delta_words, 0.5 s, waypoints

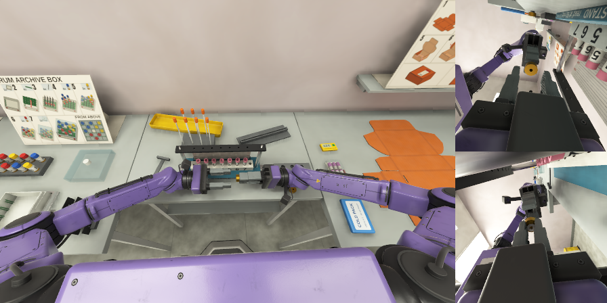R 53 543 251, -100 0 -2, 0 100 0, 15. L 0 544 249, 100 0 3, -3 -3 100, 40. Base. Head -3 56. Camera 648, 0 83 56, 100 0 0

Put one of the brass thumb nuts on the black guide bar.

R right 0 close 15 L right 28 up 1 tipaway 4 B500500500 E500500
